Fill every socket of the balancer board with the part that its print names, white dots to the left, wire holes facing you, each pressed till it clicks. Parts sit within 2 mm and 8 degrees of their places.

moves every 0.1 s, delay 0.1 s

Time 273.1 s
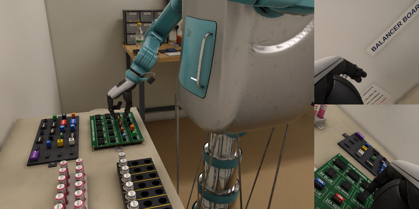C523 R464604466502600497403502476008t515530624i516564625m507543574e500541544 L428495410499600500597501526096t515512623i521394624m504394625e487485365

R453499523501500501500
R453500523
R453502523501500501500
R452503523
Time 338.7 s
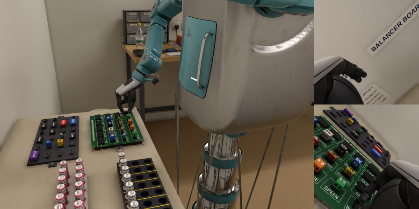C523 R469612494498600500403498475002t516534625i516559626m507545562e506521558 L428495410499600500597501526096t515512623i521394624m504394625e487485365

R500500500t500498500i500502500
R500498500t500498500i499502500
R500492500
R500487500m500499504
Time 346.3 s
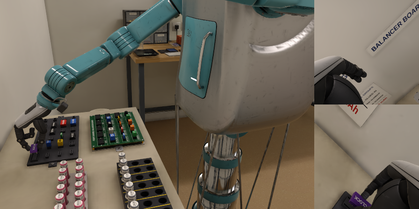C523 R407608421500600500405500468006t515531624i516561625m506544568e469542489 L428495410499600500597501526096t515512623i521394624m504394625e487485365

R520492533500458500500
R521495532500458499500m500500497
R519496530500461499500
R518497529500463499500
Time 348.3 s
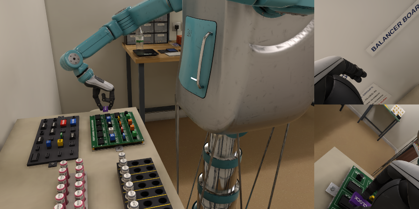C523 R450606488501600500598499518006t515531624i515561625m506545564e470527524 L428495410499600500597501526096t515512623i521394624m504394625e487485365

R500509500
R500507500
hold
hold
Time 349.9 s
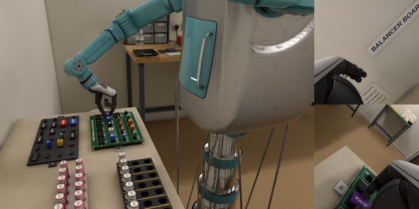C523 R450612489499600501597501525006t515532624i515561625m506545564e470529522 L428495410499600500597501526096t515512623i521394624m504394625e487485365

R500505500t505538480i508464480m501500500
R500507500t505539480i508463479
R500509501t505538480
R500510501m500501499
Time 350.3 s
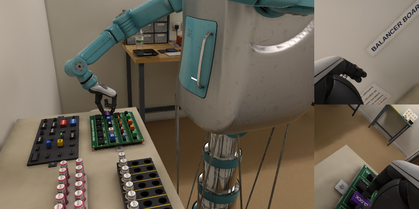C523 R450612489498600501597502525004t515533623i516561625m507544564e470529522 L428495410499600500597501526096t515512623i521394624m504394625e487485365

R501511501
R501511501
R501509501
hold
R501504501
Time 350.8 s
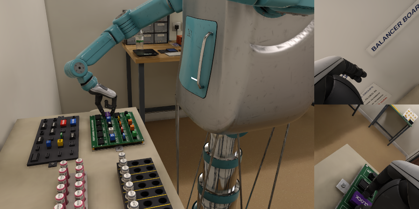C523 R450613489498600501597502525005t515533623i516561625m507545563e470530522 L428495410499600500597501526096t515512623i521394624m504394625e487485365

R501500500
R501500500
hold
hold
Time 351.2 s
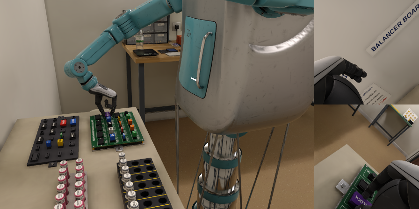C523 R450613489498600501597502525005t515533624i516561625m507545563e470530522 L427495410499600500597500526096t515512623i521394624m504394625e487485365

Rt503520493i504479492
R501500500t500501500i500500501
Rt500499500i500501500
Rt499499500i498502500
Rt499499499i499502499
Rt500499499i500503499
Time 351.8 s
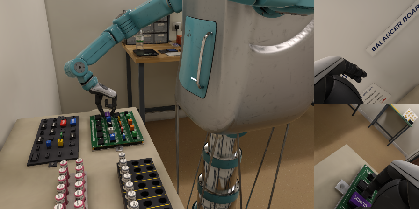C523 R451613489498600501597502525009t515530624i516563626m507545563e470530522 L428495410499600500597501526096t515512623i521394624m504394625e487485365

Rt500498499
Ri500501500
hold
R500499500m500499503
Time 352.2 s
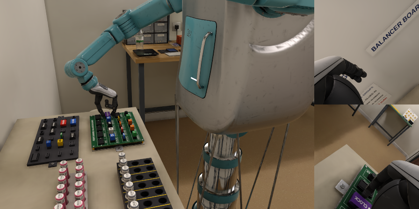C523 R451613489498600501597502525013t515528623i515565625m507545563e470530522 L428495410499600500597501526096t515512623i521394624m504394625e487485365

R500496500t500499501i500501500m500499506
R500493500m500498507
R500490500m499500504
R499488500m499500502
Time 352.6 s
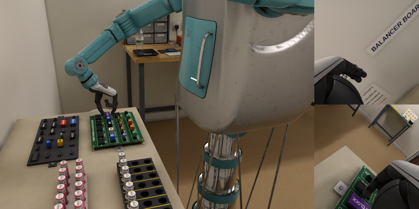C523 R451611489498600501597502525013t514527624i515566625m507544569e470529523 L428495410499600500597501526096t515512623i521394624m504394625e487485365

R496487499500507500500t501501500m500500502
R491487497500519500500m500500502
R486490495499531500500m500500502e500495504
R483494494499539500500m500500502e501497505
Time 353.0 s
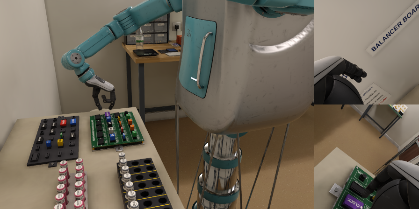C523 R448605488498600501600502506013t515527624i515566625m506544571e470527525 L428495410499600500597501526096t515512623i521394624m504394625e487485365

R480496493499543500500m500500502e503500506
R480498493499545500500m500500502e506501509
R480499493499545500500m500500502
R480500493499545500500
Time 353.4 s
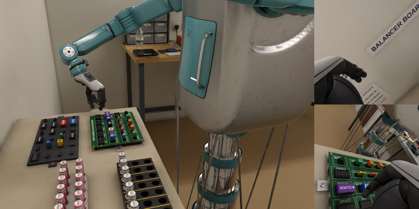C523 R440604485499600501583502444013t515527624i515566625m506543573e472526528 L428495410499600500597501526096t515512623i521394624m504394625e487485365

R481501493499544500500
R481501493499544501500
R481501492499543501500e511497517
R481502492499543500500e510495515
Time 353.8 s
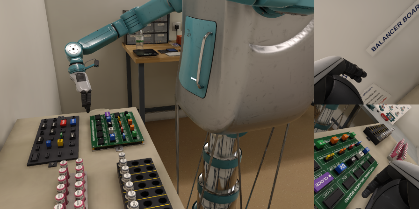C523 R431604482499600501530501405012t515527624i515566625m506543574e476527534 L428495410499600500597501526096t515512623i521394624m504394625e487485365

R481503493499543500500e508496512
R481504493499543501500e506495510
R483504493500540501500
R485503493500535500500
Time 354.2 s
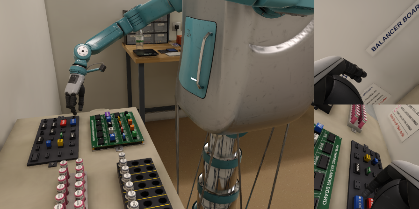C523 R423606479500600501467501406012t515527624i515566625m506543574e480525539 L428495410499600500597501526096t515512623i521394624m504394625e487485365

R487503494500531500500
R487504494499530500500e502509497
R486505493499531500500e508524494
R485507494500534500500e510532489
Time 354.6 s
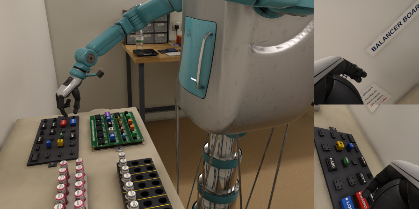C523 R417607477501600500428501431012t515527624i515566625m506543574e479525538 L428495410499600500597501526096t515512623i521394624m504394625e487485365

R484509495500534501500
R485513496500532501500
R490512497501523500500
R496509499501510500500
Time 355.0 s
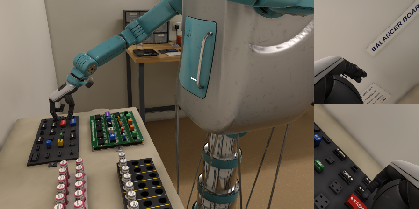C523 R410611474501600499404500471012t515527624i515566625m506543574e482537532 L428495410499600500597501526096t515512623i521394624m504394625e487485365

R500507500
R501507501
R500505500
hold
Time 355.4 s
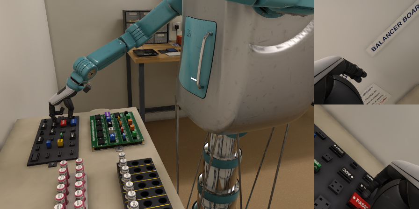C523 R410614474500600500403500475012t515528624i515566625m506543574e482540529 L428495410499600500597501526096t515512623i521394624m504394625e487485365

hold
hold
R501500501t500502500i500498500
Rt500504500i500497500
hold
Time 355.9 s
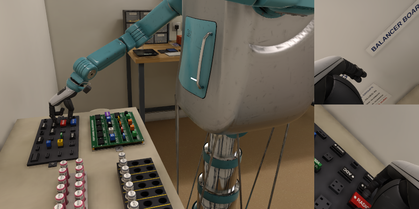C523 R410615474500600500403500475010t515529624i516565625m506543574e482540529 L428495410499600500597501526096t515512623i521394624m504394625e487485365

Rt500503500i500497500
Rt500498500i500497500
Rt500499500i500501500
Rt500504499i500497499m500500499
Rt501510498i501492498m500500497
R500497500t501514496i502488496
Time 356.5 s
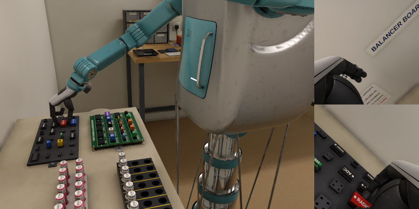C523 R410615474500600500403500475008t515531624i516563625m507543574e482540529 L428495410499600500597501526096t515512623i521394624m504394625e487485365

R500494500t501512497m500500497
R500492500m500500497
R501491500i501489497m500500497
R508487503m500500497
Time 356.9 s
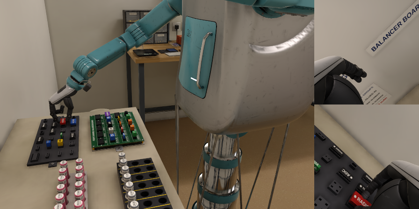C523 R410612474500600500403500475006t516532624i516562625m507544570e482540530 L428495410499600500597501526096t515512623i521394624m504394625e487485365

R518484506500501500500m500500497
R530486511
R540488514m500500497
R546490517
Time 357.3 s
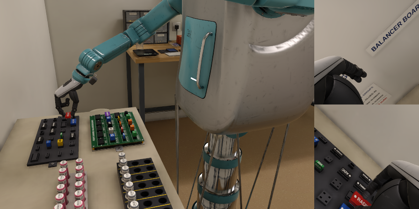C523 R418607477500600500403500476006t516532624i515562625m507544567e486537537 L428495410499600500597500526096t515512623i521394624m504394625e487485365

R549493518500500500500
R549496518m500501498
R549498517500501500500e522478524
R548502516e519478520
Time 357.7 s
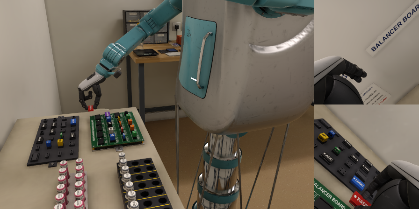C523 R438603485499600500403499476006t516532624i515562625m507544564e497529550 L428495410499600500597500526096t515512623i521394624m504394625e487485365

R544505516
R535509513499500500500
R523512508
R511513504
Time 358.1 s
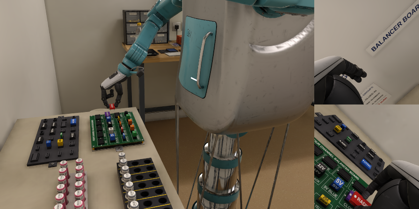C523 R457605491499600499403499477006t516532624i515562625m507545563e504521557 L428495410499600500597501526096t515512623i521394624m504394625e487485365

R503512501
R500510500
R500507500
hold
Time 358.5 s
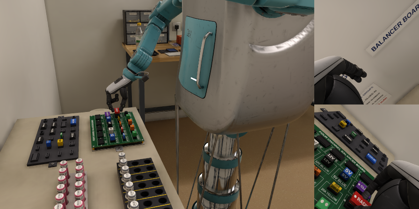C523 R460610492499600499403499477006t516532624i515562625m507545563e506523557 L428495410499600500597501526096t515512623i521394624m504394625e487485365

hold
hold
R500500500501499500500
R500501500501497500500
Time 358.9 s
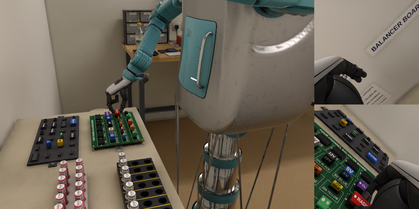C523 R460611492499600499403499477006t516532624i515562625m507545563e506524557 L428495410499600500597501526096t515512623i521394624m504394625e487485365

R500502500
R500503500
R500504500
R501504500
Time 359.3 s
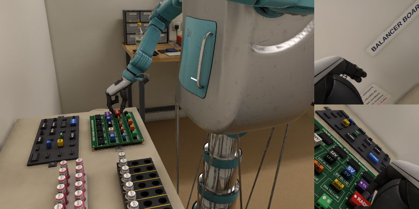C523 R460611492499600500403499474006t516532624i515562625m507545563e506524557 L428495410499600500597501526096t515512623i521394624m504394625e487485365

hold
hold
R501503502496500498500t501515495i503485495
R501503502493500498500t502528488i505473488m500500501
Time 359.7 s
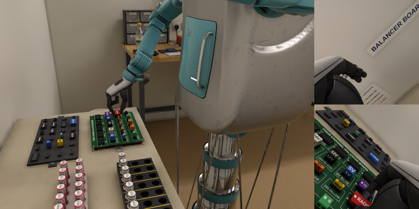C523 R460612492499600499403499474006t515532624i515562625m507545563e506524557 L428495410499600500597501526096t515512623i521394624m504394625e487485365

R501506502495500498500t504537481i507464480
R502508502498500499500t504537481i507463479m499500500
R503510501m500500499
R503511501
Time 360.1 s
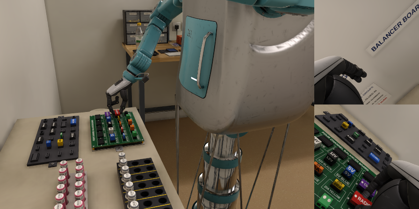C523 R460612492500600493403498474004t515534623i516562625m506545564e506523557 L428495410499600500597501526096t515512623i521394624m504394625e487485365

R503512502t505537481i507463480
R504513502
hold
hold
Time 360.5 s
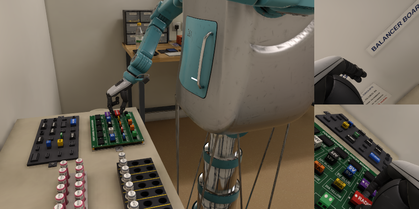C523 R460613492499600493403498474004t515535623i516562625m507545563e507523557 L428495410499600500597501526096t515512623i521394624m504394625e487485365

R501507501
R499503501
R499503501
hold
hold
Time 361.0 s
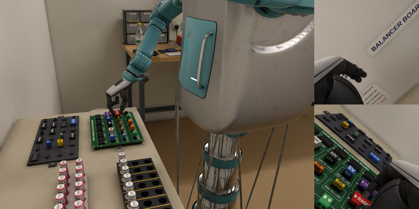C523 R460612492501600493403499474004t515534623i516562625m507545563e506523557 L428495410499600500597501526096t515512623i521394624m504394625e487485365

R500502500t502520492i503480492
R500500500t501500500i500499500
R500500500500500500500t500499500i500501500
Rt500499500i500501500
Rt500499500i500502500
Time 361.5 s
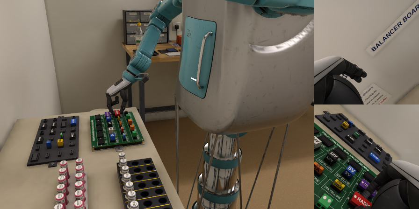C523 R460612492501600493403499474008t515532624i515564625m507545563e506523557 L428495410499600500597501526096t515512623i521394624m504394625e487485365

R500499500t500498500i500502500
R500491500i501502500
R500484500
R500488500t500497500m500499503
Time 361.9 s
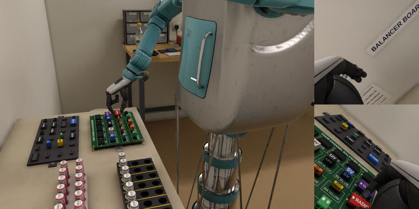C523 R460610492501600493403499474010t515530624i516566625m507545563e506522558 L428495410499600500597501526096t515512623i521394624m504394625e487485365

R500495500i499499500m500499507
Ri499499500m500498507
Ri499500500m499500506
R500501500500497500500t501502500i500499500m499500506
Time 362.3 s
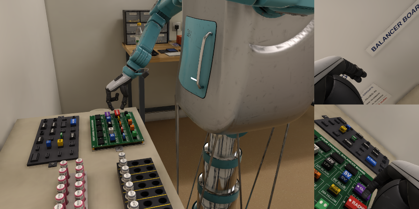C523 R460607492501600493403499474012t515527624i515566625m507543569e506519559 L428495410499600500597501526096t515512623i521394624m504394625e487485365

R500501500500480501500t500504500i500496500
R500501501500463502500
R499499501500466503500i500496500
R499499500499480502500t500503500i500497500
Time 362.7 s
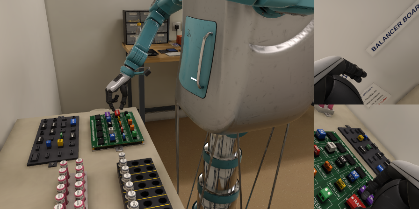C523 R460608492501600494418497443007t515531624i515563625m506543574e506516559 L428495410499600500597501526096t515512623i521394624m504394625e487485365

R500500500499487501500i500497499
R500500500500489501500t501513496i502486495m500500498
R500500500500489500500t500501500i500499500m500501500
R500500500500489500500t501509497i501491497m500500499
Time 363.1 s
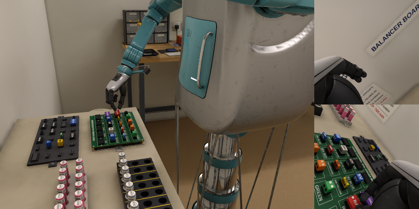C523 R460608492501600493432495427000t515538622i517554623m506543574e504513559 L428495410499600500597501526096t515512623i521394624m504394625e487485365

R500500500500489501500t500494503i499507503m500500501
R501500500500489501500t501504499i501497499m500500499
R501500500500489501500t500494502i499507502m500500501
R500501500500489501500
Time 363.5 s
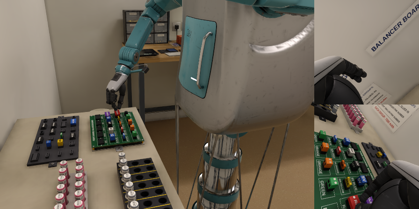C523 R460607492501600493444494417000t516538623i517555624m506543573e501511559 L428495410499600500597501526096t515512623i521394624m504394625e487485365

R500500500500490500500e489494496
R500500500500491500500
R500500500500492501500
R501501500500492501500
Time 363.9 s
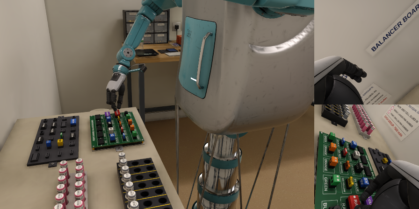C523 R460608492501600493457494410003t515534624i516560625m506543575e498509557 L428495410499600500597501526096t515512623i521394624m504394625e487485365

R500500500500491500500
R500499499500491500500
R500500500500491501500
R500500500500492501500
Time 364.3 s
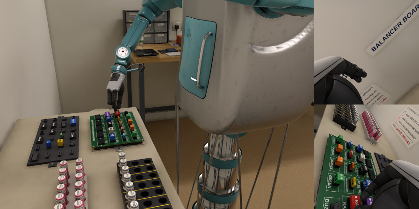C523 R460607492501600493468494405003t516533624i516560625m506543575e498511557 L428495410499600500597501526096t515512623i521394624m504394625e487485365

R500500500500492500500
R499500500500492501500
R500500500500492501500
R500500500500487501500
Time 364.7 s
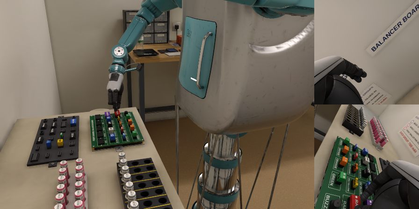C523 R460608492500600493480493402003t516533624i516560625m506543575e497512557 L428495410499600500597501526096t515512623i521394624m504394625e487485365

R500500500500472502500
R500501499501461502500
R499503498504473501500
R498504498507490501500
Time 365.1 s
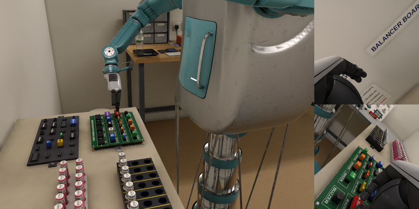C523 R460608492500600494522494403003t516533624i516560625m506543575e493515553 L428495410499600500597501526096t515512623i521394624m504394625e487485365

R500506499505499500500
R500507500
R501509501
R502513501
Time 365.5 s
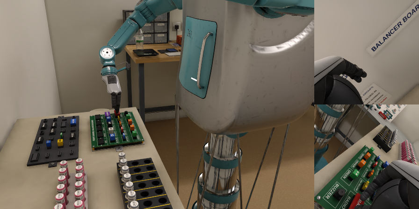C523 R460609491500600500525499403004t516533624i516559625m506543575e490517551 L428495410499600500597501526096t515512623i521394624m504394625e487485365

R502515502t500502499i500501500
R502515502t500509498i500495499m500500498
R503515502t501515496i502488496m500500497
R503514502t502524492i504480492
